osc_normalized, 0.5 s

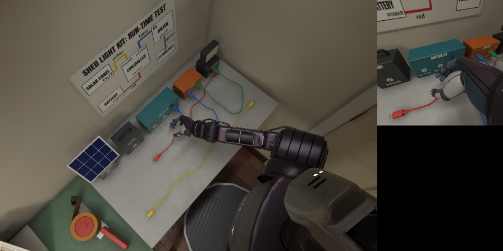R 418 -232 81, 49 49 -73, 60 -79 -13, 26, tips 12 20 104, 20 58 106, 5 59 105, -8 34 55, -18 32 49. Base. Camera 227 45 1075, 14 -30 -94, -91 -41 0

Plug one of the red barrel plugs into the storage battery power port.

[0.017, 0.279, -0.041, -0.265, -0.076, 0.474, 0.35, 0.000, 0.000, 0.000, 0.000, 0.000, 0.000, 0.000, 0.000, 0.000, 0.000, 0.000, 0.000, 0.000, 0.000, 0.000, 0.000, 0.000, 0.000]
